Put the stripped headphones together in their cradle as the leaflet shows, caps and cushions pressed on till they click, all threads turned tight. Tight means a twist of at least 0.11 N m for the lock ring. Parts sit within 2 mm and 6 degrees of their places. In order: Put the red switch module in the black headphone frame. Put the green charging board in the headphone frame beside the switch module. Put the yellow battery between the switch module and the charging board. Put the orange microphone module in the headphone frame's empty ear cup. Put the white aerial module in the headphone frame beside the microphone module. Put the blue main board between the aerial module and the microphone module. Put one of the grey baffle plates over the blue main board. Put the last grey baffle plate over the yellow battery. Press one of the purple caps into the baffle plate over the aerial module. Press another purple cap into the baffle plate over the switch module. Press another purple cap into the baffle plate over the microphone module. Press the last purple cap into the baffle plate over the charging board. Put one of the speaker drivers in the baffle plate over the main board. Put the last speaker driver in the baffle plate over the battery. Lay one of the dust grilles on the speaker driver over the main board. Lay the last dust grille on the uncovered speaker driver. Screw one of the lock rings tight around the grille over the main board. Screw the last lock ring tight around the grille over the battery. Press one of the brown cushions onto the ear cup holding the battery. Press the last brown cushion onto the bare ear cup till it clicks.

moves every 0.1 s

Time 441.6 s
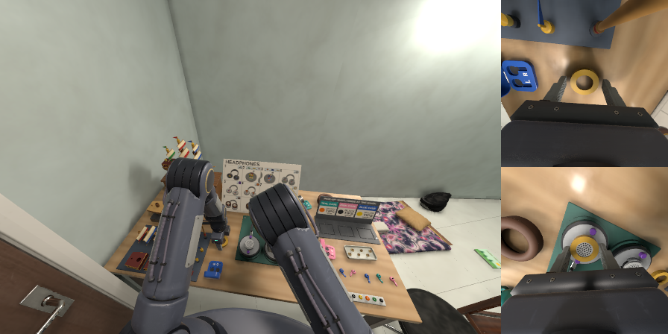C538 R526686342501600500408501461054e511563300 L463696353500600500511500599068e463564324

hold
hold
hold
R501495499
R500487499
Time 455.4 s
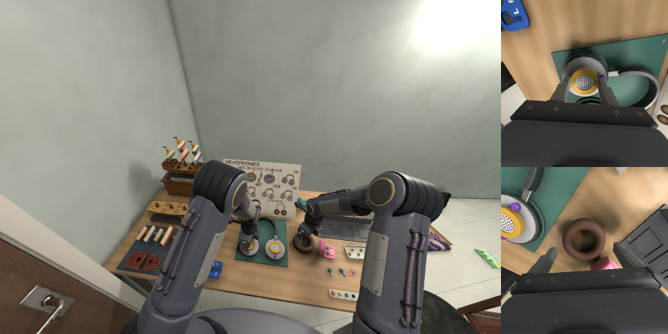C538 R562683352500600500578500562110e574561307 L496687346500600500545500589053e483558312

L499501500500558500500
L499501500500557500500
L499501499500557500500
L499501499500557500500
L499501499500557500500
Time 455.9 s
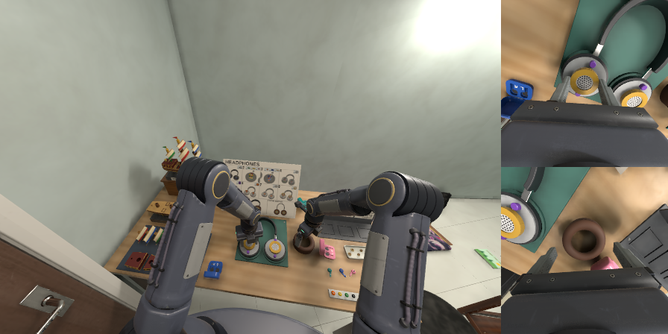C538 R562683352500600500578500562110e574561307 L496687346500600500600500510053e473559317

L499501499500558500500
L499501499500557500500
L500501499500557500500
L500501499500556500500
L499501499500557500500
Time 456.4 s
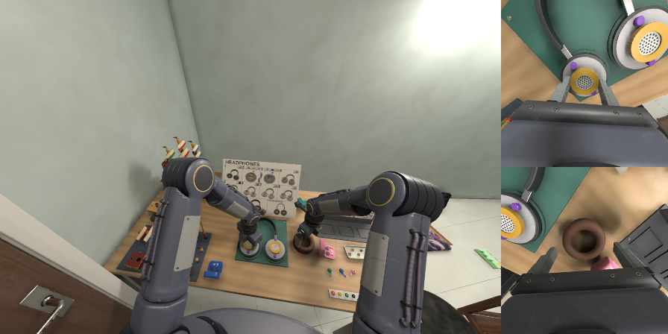C538 R562683352500600500578500562110e574561307 L496687346500600500569500427053e463561322

L499501499500557500500
L499501499500558500500
L499501499500556500500
L499501499500557500500
L499501499500557500500
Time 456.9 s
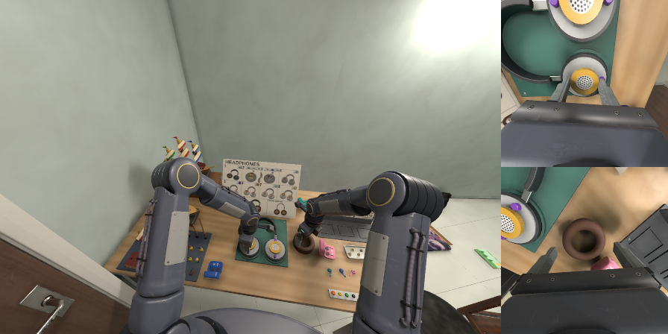C538 R562683352500600500578500562110e574561307 L496687346500600500475500403053e453566326

L499501499500557500500
L499501499500557500500e481516509
L499501499500557500500
L499501499500553500500
L499501499500547500500
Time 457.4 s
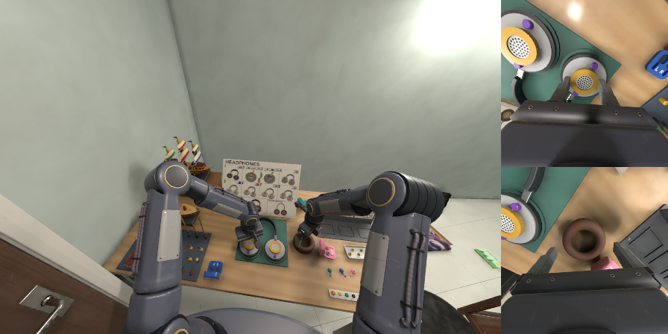C538 R562683352500600500578500562110e574561307 L496687346500600500403500476053e444572329

L499501499500540500500
L499501499500534500500
L499501499500526500500
L499501499500520500500
L499501499500511500500
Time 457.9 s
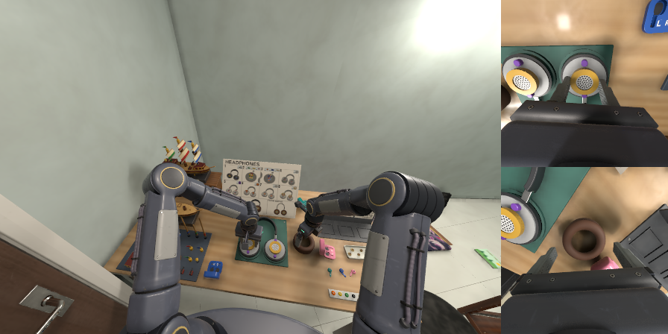C538 R562683352500600500578500562110e574561307 L496687346500600500403500524053e440575331

hold
hold
L500499499500500500500
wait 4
R500508499
R499518498
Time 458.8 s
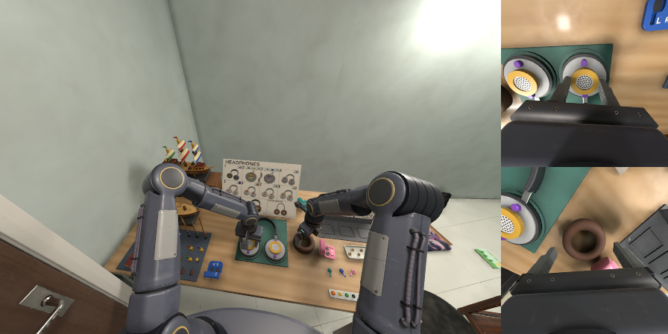C538 R562684352500600500578500562110e574561308 L496687346501600500403501525053e440575331

R499524498
R500524499
R500519499
R500511499
R500505500
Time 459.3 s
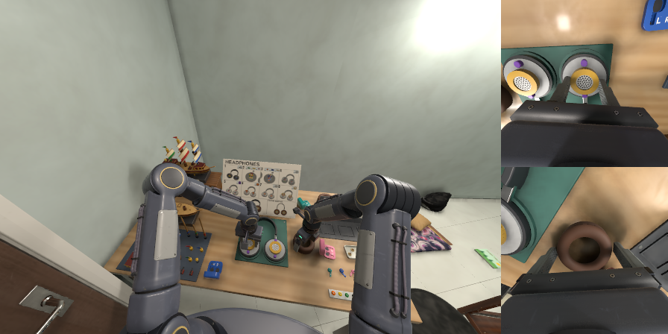C538 R562695351500600500578500562110e573568313 L496687346500600500403501525053e440575331

R500502500
hold
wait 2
R500499499500500500478 L499500499500500500510
hold
hold
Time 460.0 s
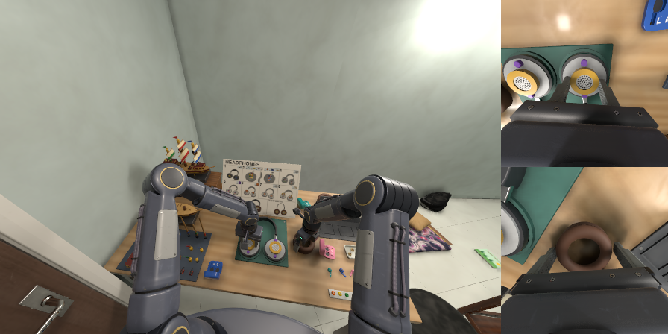C538 R562695352500600500578500562110e573569314 L496687346501600500403501525057e440575331

hold
R499500499 L500499499
hold
hold
hold
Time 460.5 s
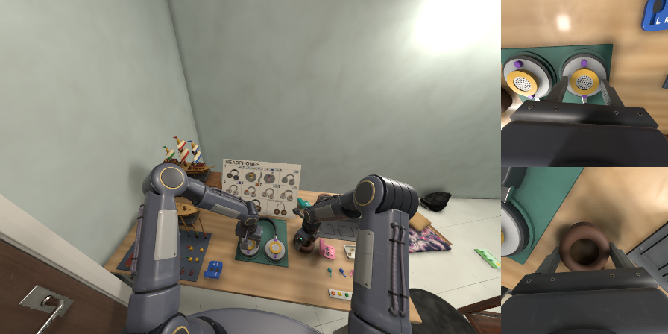C538 R562695352500600500578500562090e573569314 L496687346500600500403501525063e440575331

R500493499 L500494499
R500483499 L499484499
R500472499 L493477496500492500500
R499467499 L483476491500478500500
R495467498 L474479487500464500500
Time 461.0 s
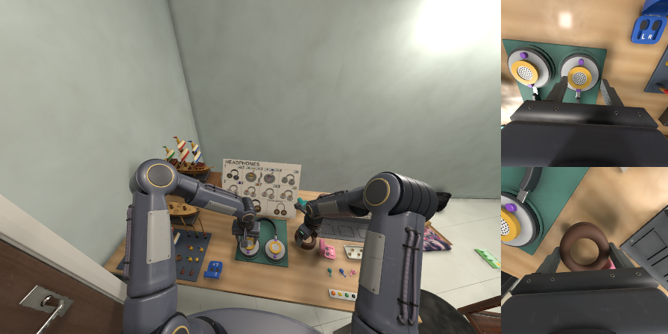C538 R562684352500600500578500562089e574562309 L492678344501600500400501505063e437569326

R488471498 L470481486500454500500
R473478497 L470483487500450500500
R455487496 L472484488500449500500
R442494495 L474485488500449500500
R435498495 L475485488500448500500
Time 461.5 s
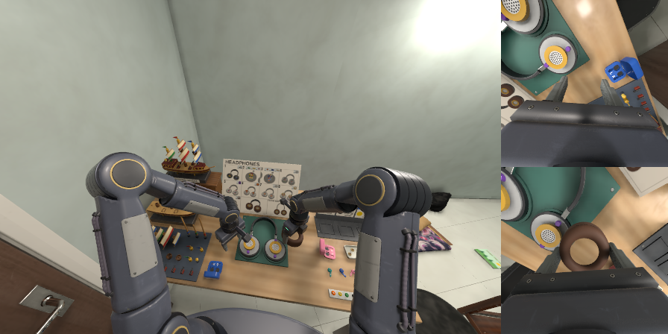C538 R542676350500600500578500562089e565556306 L478670337501600501434501425063e431554313

R436500494500501500500 L477486488499449500500
R436501494 L478487489499450500500
R435501494 L477487489500448500500
R436501494 L477487489500448500500
R443501495 L477486488499449500500
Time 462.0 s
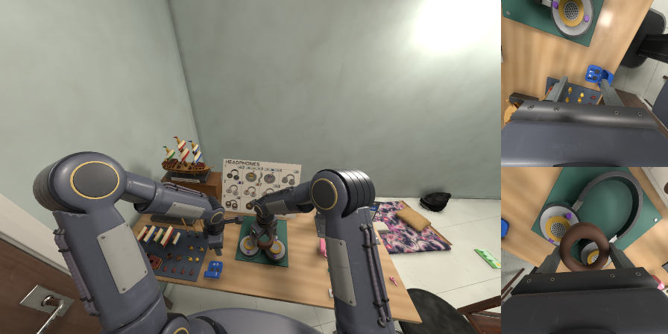C538 R509677347501600500579500561089e543558308 L466663332501600501520501402063e430544299

R452502495 L477486488499449500500
R468504497 L476486488500449500500
R483506498 L475485488500449501500
R494506499 L473483487499451500500
R498504499 L471482486499452500500
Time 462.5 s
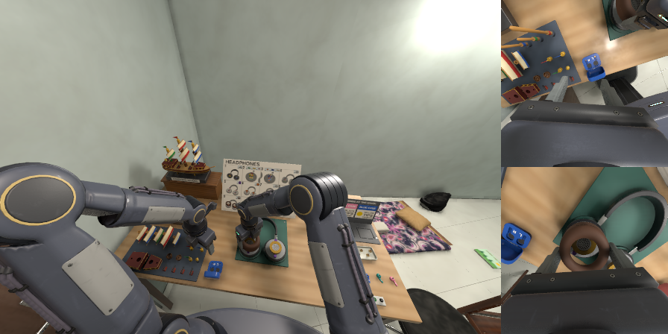C538 R497680346500600500579500561089e533562309 L452655326501600500589500455063e427538283

L473484486500459500500
L479488489500472500500
R501500499 L488492493500485500500
hold
L500499498
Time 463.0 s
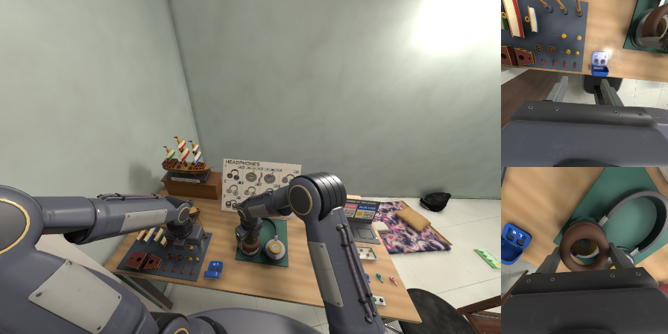C538 R497680346500600500579500561089e533562310 L445651322501600500599499490063e424535272

hold
hold
hold
hold
R502499499 L502499499
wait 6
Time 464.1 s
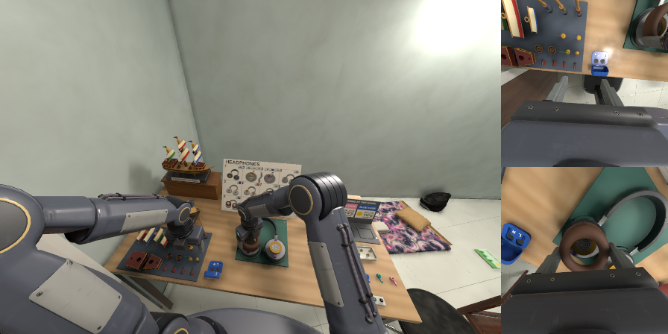C538 R497680346500600500579500561089e533562310 L445651322501600500599499489063e425535272

R501503498
R501506497
R501509498
R500510499
R500511499
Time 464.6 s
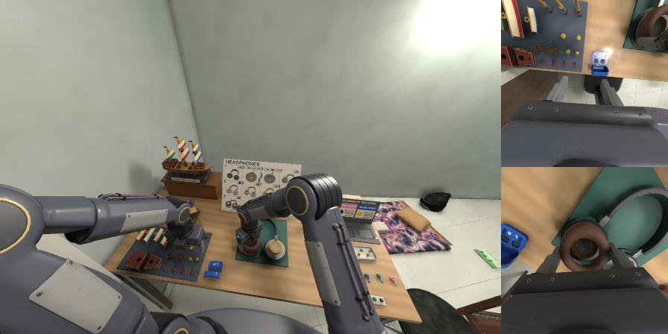C538 R497684346500600500579500561089e532564311 L445651322501600500599500489063e425535272

R501511499
R501509499
R501507499
R501506499
R501509499
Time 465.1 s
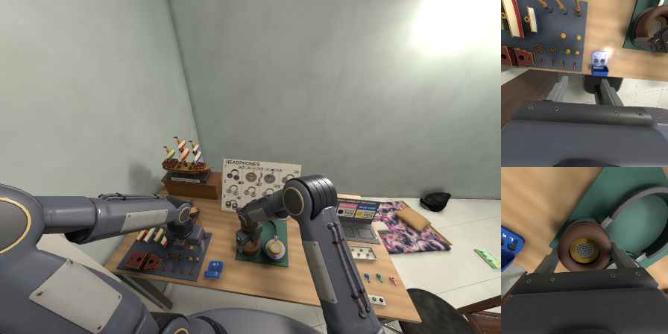C538 R497688346500600500579500561095e530566313 L445651322501600500599500489063e425535272

R501512499
R501511499500500501500
R501511499
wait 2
R501507499
R501503499
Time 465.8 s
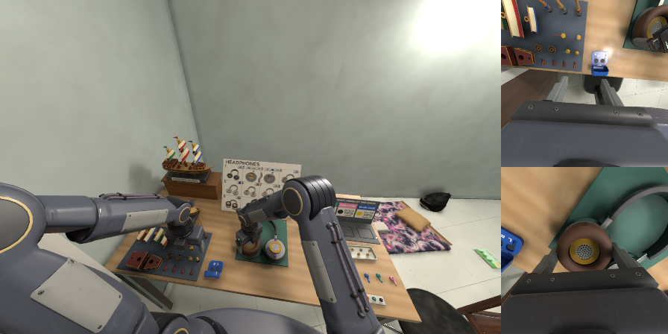C538 R497689346500600500579500561098e530567313 L445651323501600500599500489063e424535273

R501502499
R501501499500500500510
hold
hold
hold
